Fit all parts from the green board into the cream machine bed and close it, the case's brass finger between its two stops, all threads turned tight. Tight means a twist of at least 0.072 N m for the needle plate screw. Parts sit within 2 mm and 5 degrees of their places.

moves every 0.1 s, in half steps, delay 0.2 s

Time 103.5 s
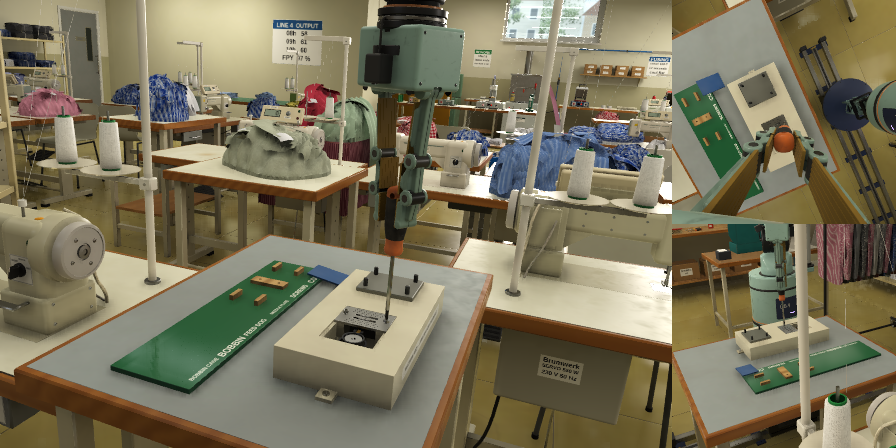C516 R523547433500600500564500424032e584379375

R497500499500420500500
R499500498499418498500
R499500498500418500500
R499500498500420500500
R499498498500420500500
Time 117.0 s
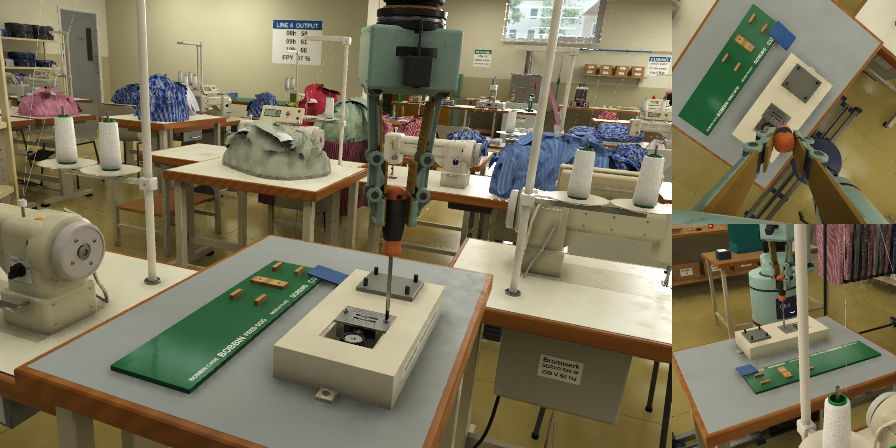C516 R523547433500600500598500521032e584379375

R499500498500418500500
R499500498500420500500
R501500497500420500500
R502500499500420500500
R502500499500420500500
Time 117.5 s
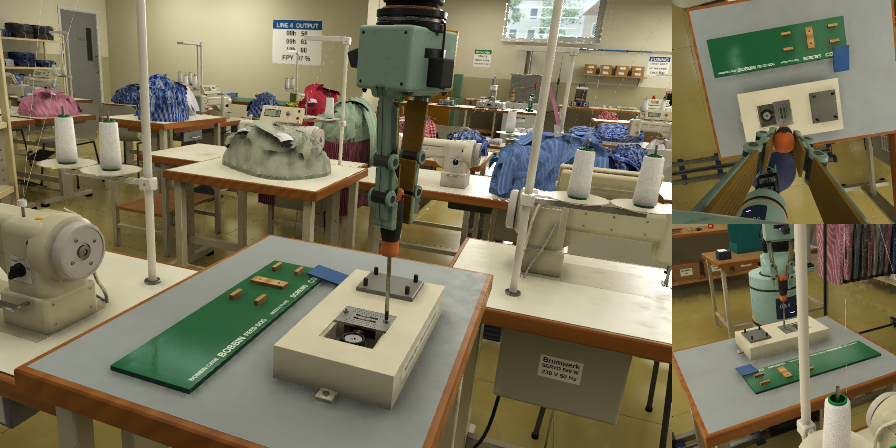C516 R523547432500600500556500583032e584379375

R502498499500418500500
R501498497499418498500
R502500499499420498500
R500500500500420500500
R502500499500420500500
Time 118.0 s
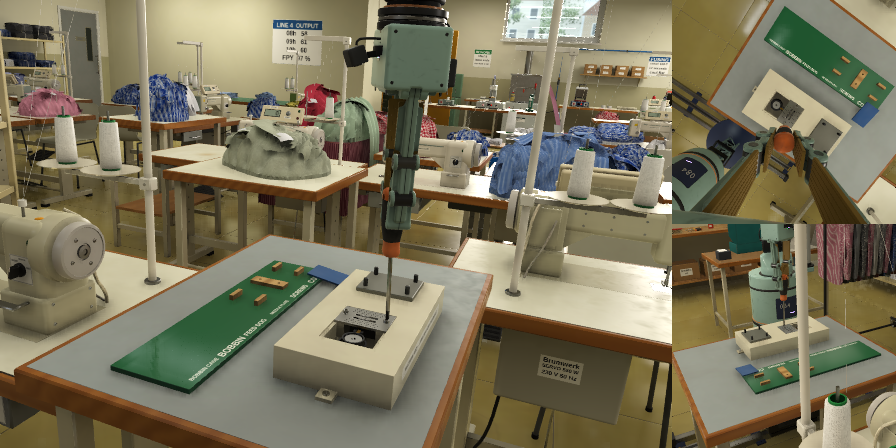C516 R524547432500600500483500599032e584379375

R502500499500420500500
R500500500500420500500
R503498501500418500500
R503498501500418500500
R503500501500420500500
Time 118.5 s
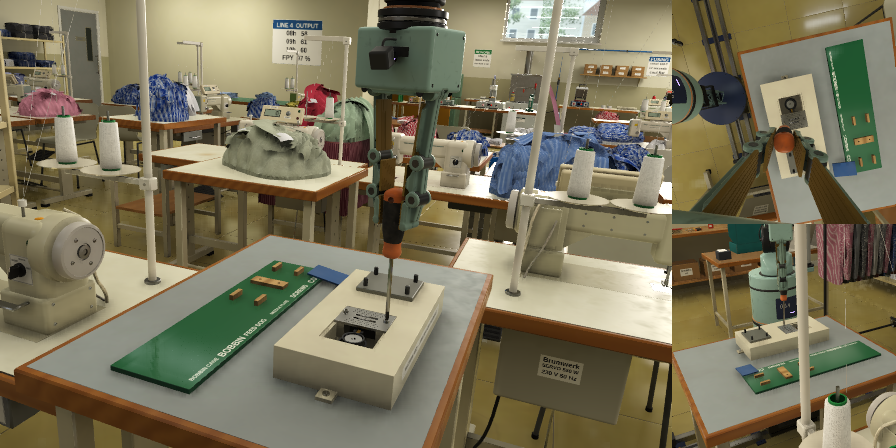C516 R524547432500600500420500560032e584379375

R500500500500420500500
R500500500500420500500
R501502502500426500500
R503506501500442500500
R500506500500476500500
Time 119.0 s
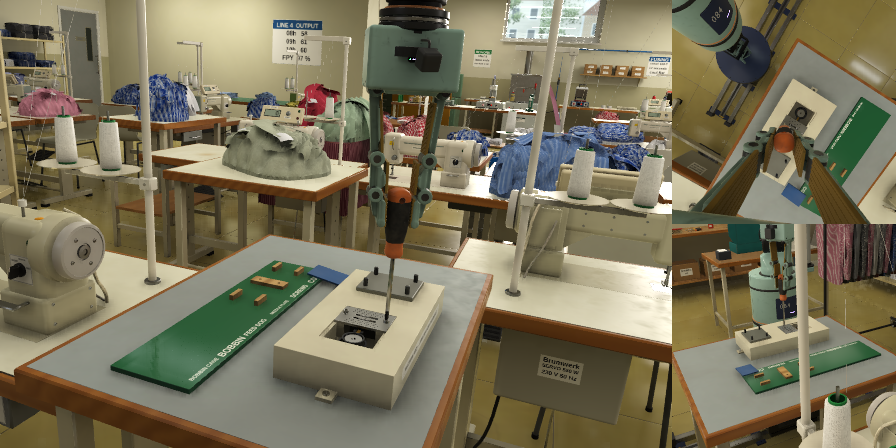C516 R524547432500600500401500489032e584378375

R500504500500528500500
R499504498500568500500
R499504498499582498500
R499502498499584498500
R500504500500584500500
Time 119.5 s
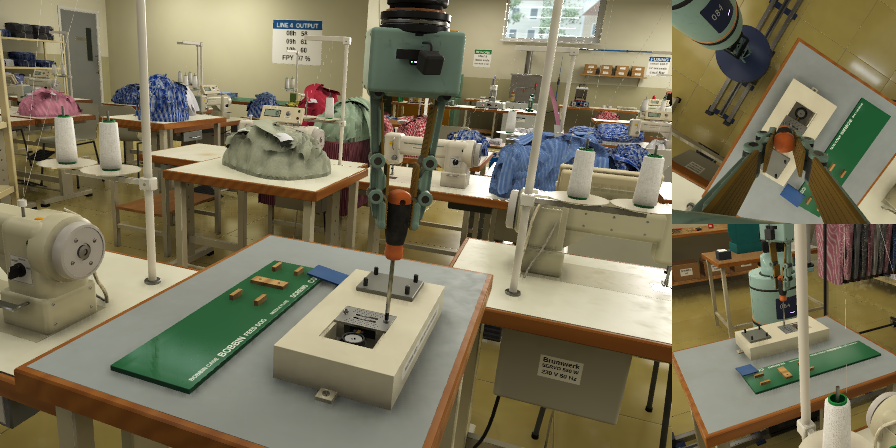C516 R524548432500600500400500502032e584379375

R500504500500584500500
R497504499500584500500
R497504499499582498500
R498504501500582500500
R498504501500584500500
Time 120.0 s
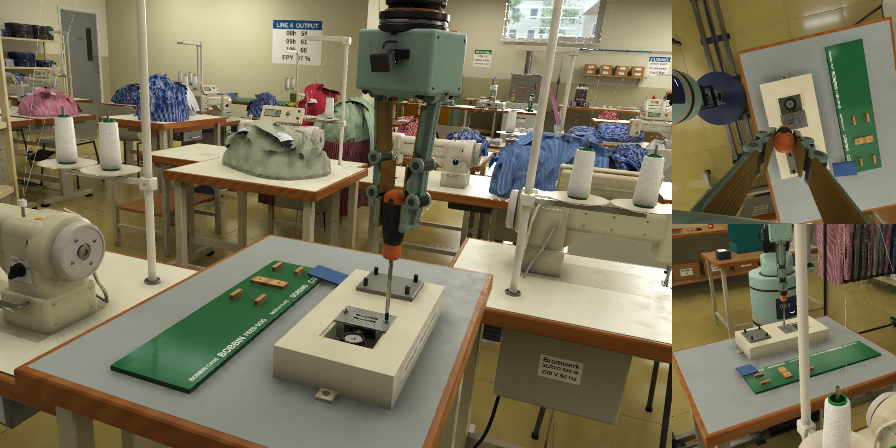C516 R524548432500600500430500572032e584379375

R498504501500584500500
R498504501500584500500
R500504500500584500500
R501504502500584500500
R499504503500582500500
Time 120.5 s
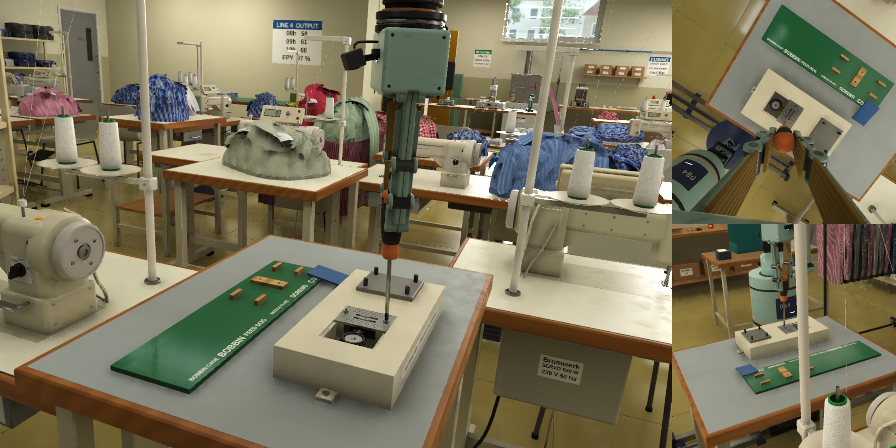C516 R523548432501600500501500600032e583379375

R499504503500584500500
R498504501500584500500
R500504500501584502500
R501504502501582502500
R501504502500584500500
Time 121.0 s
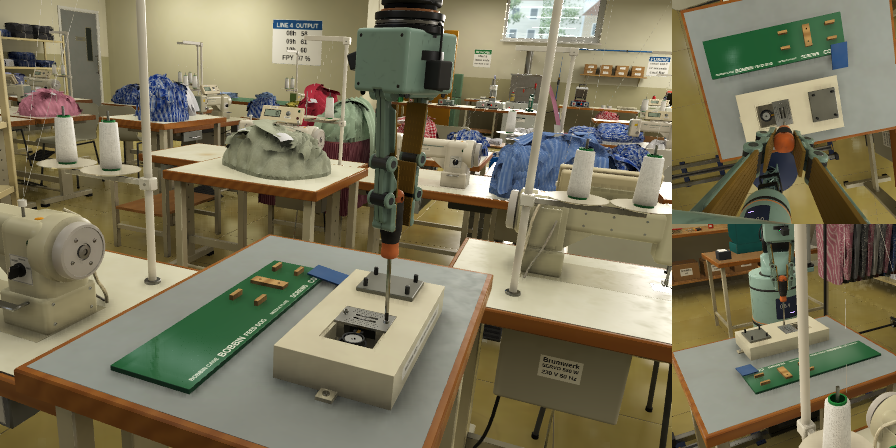C516 R523548433501600500571500571032e583379376

R499504503500584500500
R501502502502584499500
R501502502500584500500
R501504502500584500500
R501504502500582500500
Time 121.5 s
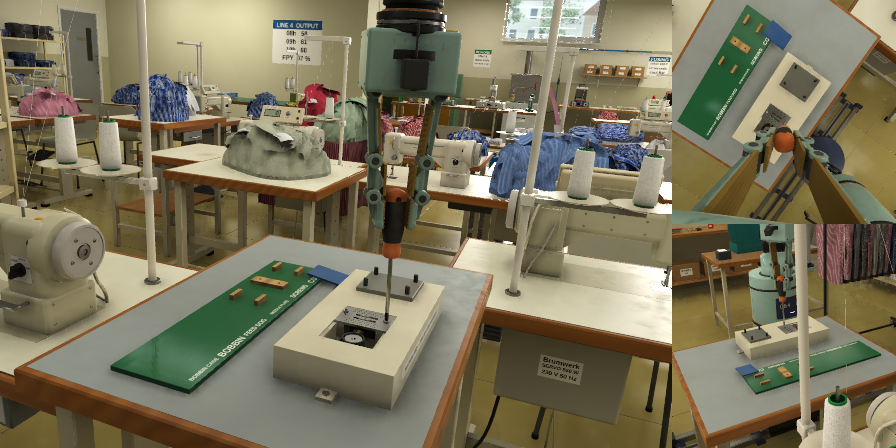C516 R523548433500600500600500501032e583379376

R502502499502582499500
R503502501500582500500
R503502501500584500500
R503502501500582500500
R500502500502582499500
